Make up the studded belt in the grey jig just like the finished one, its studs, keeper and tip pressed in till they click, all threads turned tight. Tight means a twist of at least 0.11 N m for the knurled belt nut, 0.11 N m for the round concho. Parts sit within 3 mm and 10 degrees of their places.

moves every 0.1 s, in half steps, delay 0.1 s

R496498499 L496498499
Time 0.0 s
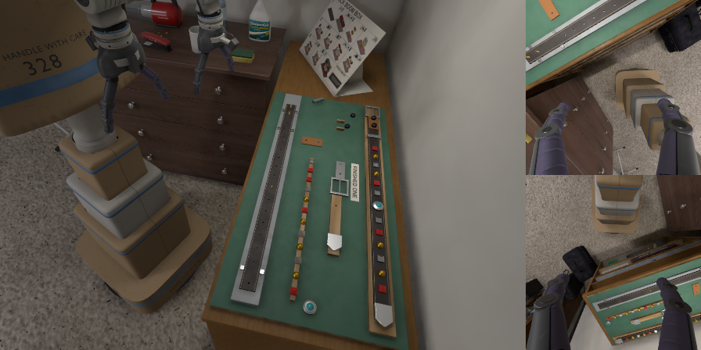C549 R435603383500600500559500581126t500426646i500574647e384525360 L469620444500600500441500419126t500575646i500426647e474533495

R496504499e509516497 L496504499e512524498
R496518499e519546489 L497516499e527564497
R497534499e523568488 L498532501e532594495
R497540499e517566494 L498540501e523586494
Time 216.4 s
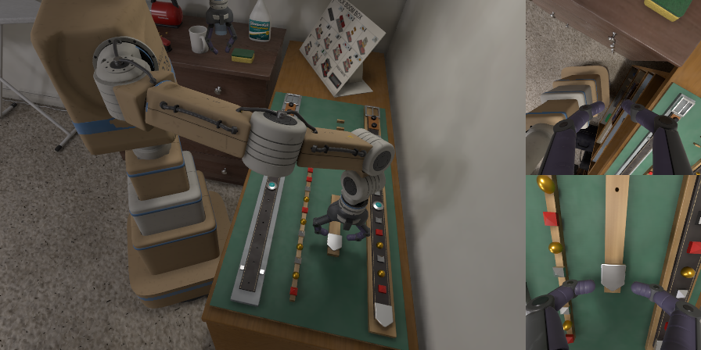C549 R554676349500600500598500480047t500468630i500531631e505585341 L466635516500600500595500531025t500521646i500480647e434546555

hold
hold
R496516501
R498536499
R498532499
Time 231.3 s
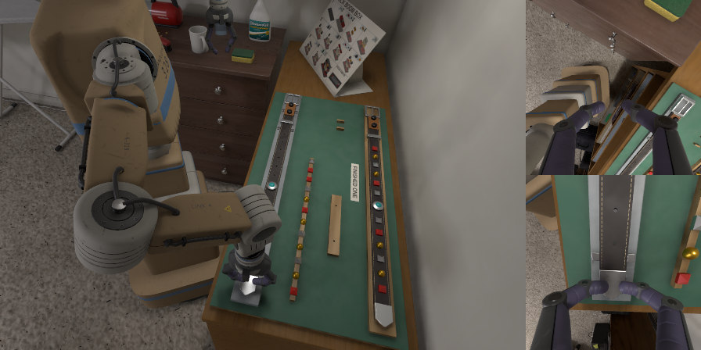C549 R497679319500600500598500480011t500486630i500514631e454585300 L466635516500600500595500531025t500521646i500480647e434546555

Rt500503500i500494500
Rt500504500i500494500
Rt500504500i500494500
Rt500504500
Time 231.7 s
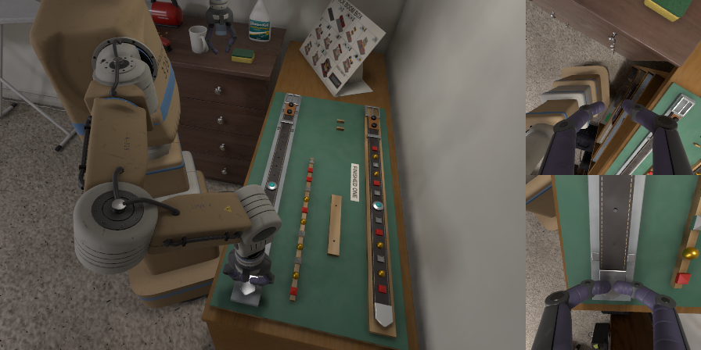C549 R497679319500600500598500480001t500490630i500507631e454585300 L466635516500600500595500531025t500521646i500480647e434546555

Rt500504499
R497504501t500500499i500498498
R497514501t500502498i500495497
R498516499
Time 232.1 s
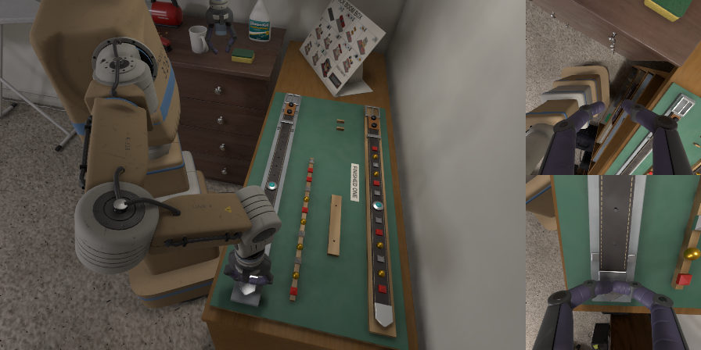C549 R497680320500600500598500480000t500491630i500505631e454585300 L466635516500600500595500531025t500521646i500480647e434546555

R496518499
R496524501t500506497i500490495
R496530499t500510495i500484491
R496530499t500512495i500481490
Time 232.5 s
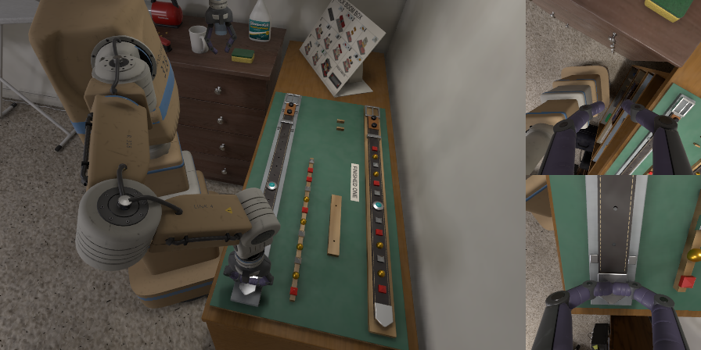C549 R497681320500600500598500480000t500492626i500504627e455585300 L466636516500600500595500531025t500521646i500480647e434546555

Rt500511497i500482492
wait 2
R496518499t500509498i500485494
R498508499t500500502i500497500
R498490499t500490505i500511504
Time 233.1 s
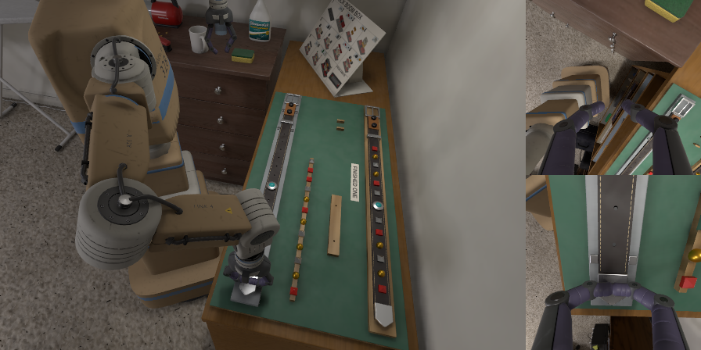C549 R497681320501600500598499480000t500493626i500504626e455585300 L466636516500600500595500531025t500521646i500480647e435546555

R498470499t500486505i500517504
R496464501t500489503i500515503e487506500
R495470503e492504498
R497484503e502500501
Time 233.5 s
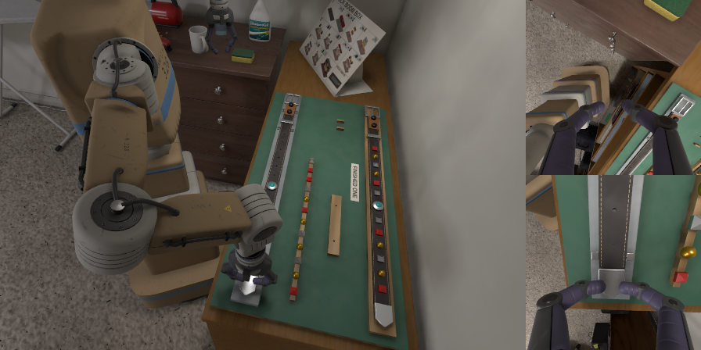C549 R497677319500600500598500480020t500481630i500517630e453585300 L467635515500600500595500531025t500521646i500480647e434546555

hold
hold
hold
hold
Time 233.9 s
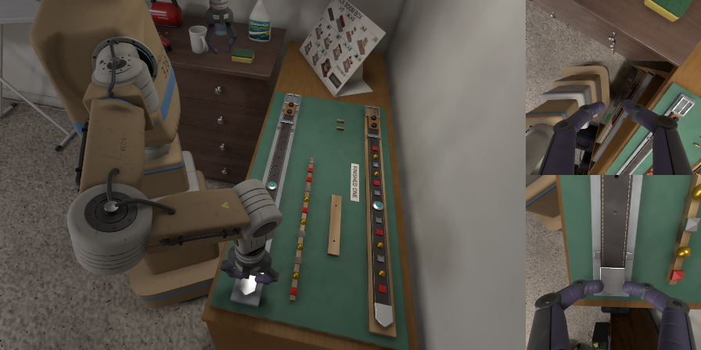C549 R497676319500600500598500480025t500479630i500520631e453585300 L466635516500600500595500531025t500521646i500480647e434546555

R499496504500494500500
R503496511500484500500
R512498529500462500500
R522498549500440500500
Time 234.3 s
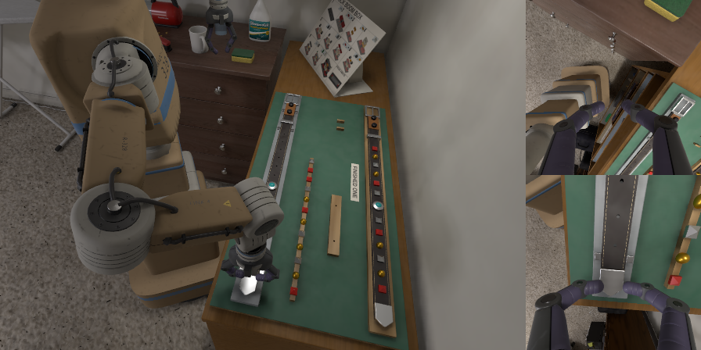C549 R498675321500600500599500489025t500479630i500520631e454585300 L466635516500600500595500531025t500521646i500480647e434546555

R532498569500428500500
R540498584500420500500
R543498589500420500500
R543498594500418500500
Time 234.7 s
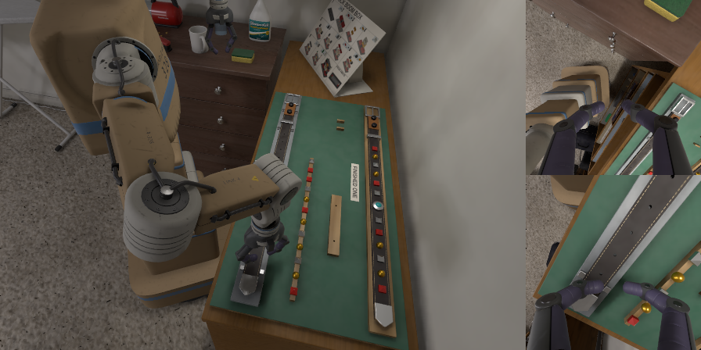C549 R506676337500600500590501544025t500479630i500520631e467584304 L466635516500600500595500531025t500521646i500480647e434546555

R542498591500420500500e587490555
R542496591501420498500
R544496592501418498500
R543498594502418501500
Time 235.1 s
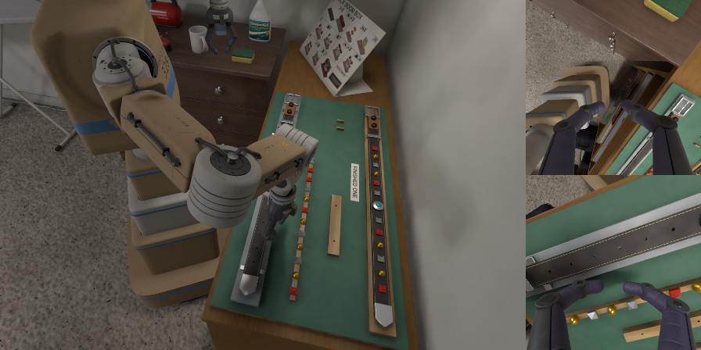C549 R516676357500600499547501588025t500479630i500520631e486583316 L466635516500600500595500531025t500521646i500480647e434546555

R544496592500418500500
R544496592500418500500
R542496591500420500500
R542496591501420498500e545490594
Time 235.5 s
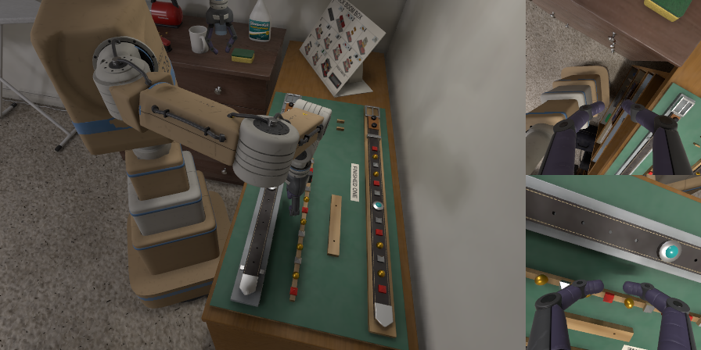C549 R526676377499600499487500599025t500479630i500520631e501583334 L467635516500600500595500531025t500521646i500480647e434546555

R544498592501418498500
R543498589501418498500
R542496591500416500500
R541496587500418500500
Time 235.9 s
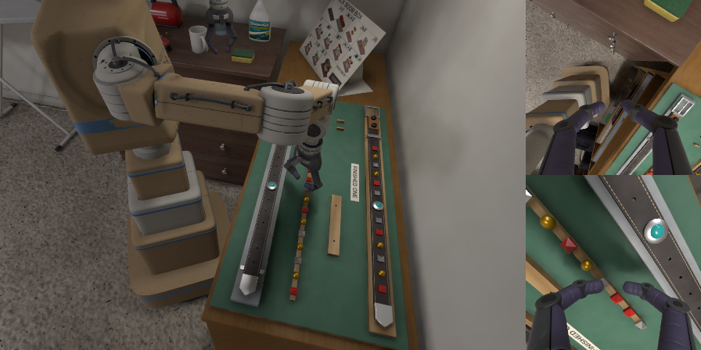C549 R535676395499600499438500578025t500479630i500520631e509581355 L466635516500600500595500531025t500521646i500480647e434546555

R534496572501424498500
R526496557503432499500
R516496535501454498500
R506498514501476498500
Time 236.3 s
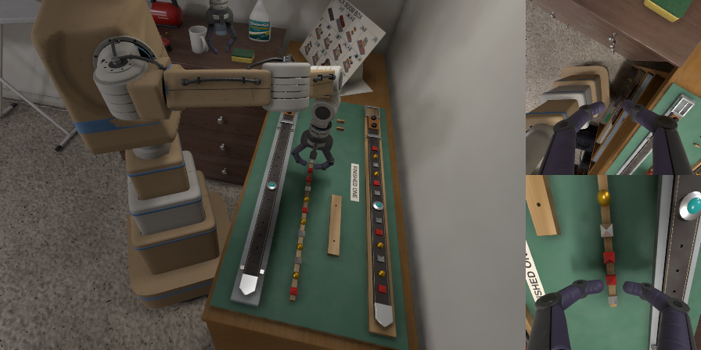C549 R544676412499600500404499527025t500479630i500520631e511580375 L466636516500600500595500531025t500521646i500480647e434546555

R501498503501490498500
hold
hold
hold
hold
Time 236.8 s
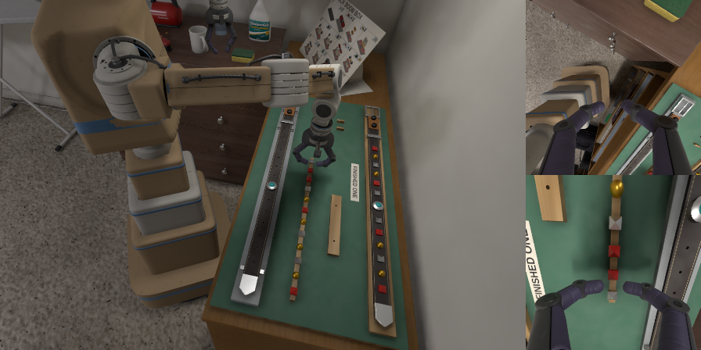C549 R544676413500600500402500521025t500479630i500520631e511580378 L466636516500600500595500531025t500521646i500480647e434546555

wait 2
R495498496
hold
R497498497
R497498497
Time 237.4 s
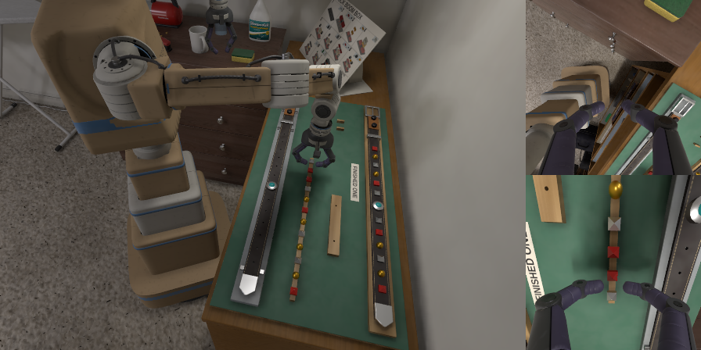C549 R544676413500600500402500521025t500479630i500520631e511580378 L466636516500600500595500531025t500521646i500480647e434546555

hold
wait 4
R498502499
R498510499500498500500
R496522499
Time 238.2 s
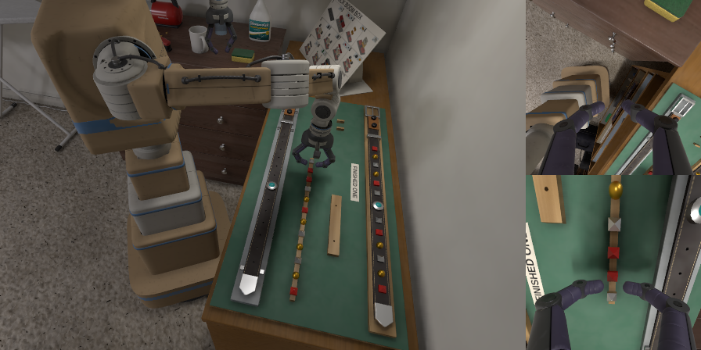C549 R544677413500600500402500521025t500479630i500520631e511581378 L466636516500600500595500531025t500521646i500480647e434546555

R496532499
R498526499
R498514499
R496506499
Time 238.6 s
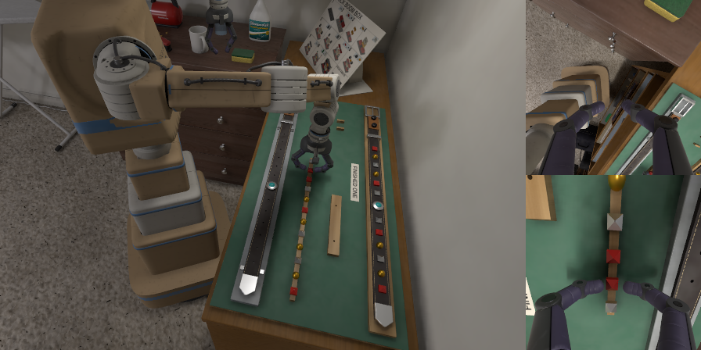C549 R544683413500600500402500520025t500479630i500520631e511585379 L466636516500600500595500531025t500521646i500480647e434546555

hold
hold
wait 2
R499496497t500507500i500495500
hold
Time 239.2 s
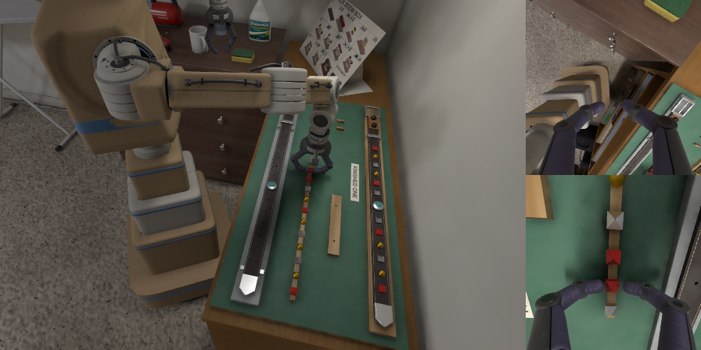C549 R544684413500600500402500520024t500479630i500520631e511586379 L466636516500600500595500531025t500521646i500480647e434546555

Ri500495500
Rt500498499i500495500
Rt500498499i500499500
Rt500501498i500497498
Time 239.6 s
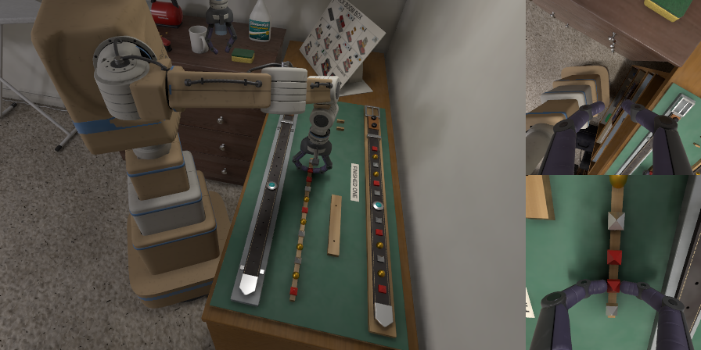C549 R544684413500600500402500520015t500483630i500515631e511585379 L466636516500600500595500531025t500521646i500480647e434546555

Rt500504498i500497497
Rt500503499i500496498
Rt500503499i500496498
hold
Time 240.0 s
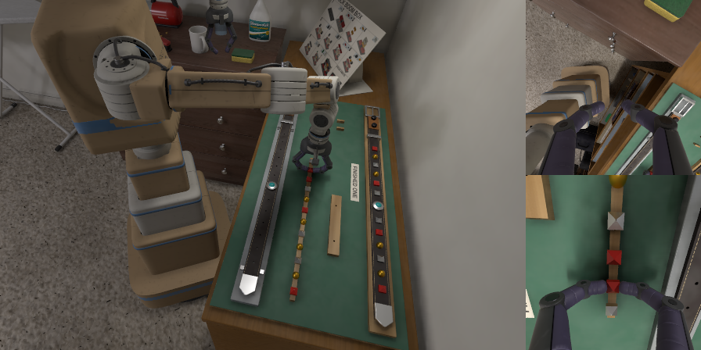C549 R544684413500600500402500520014t500484629i500514630e511586379 L466636516500600500595500531025t500521646i500480647e434546555

hold
hold
R496496499
R496488499
R497478501
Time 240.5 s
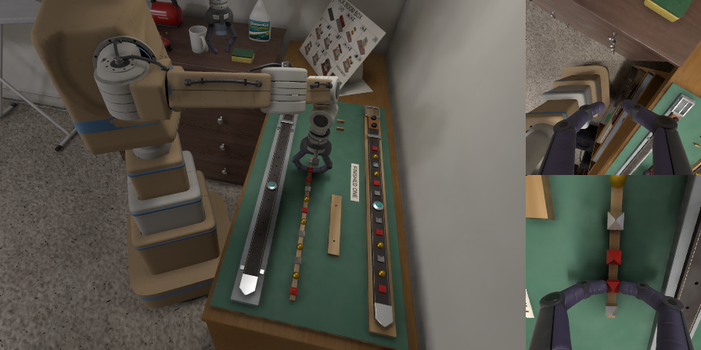C549 R544684413500600500402500520013t500484629i500514630e511585379 L466636516500600500595500531025t500521646i500480647e434546555

R492466512
R484460524e498474514
R475470545e496482532
R467486563e492500550
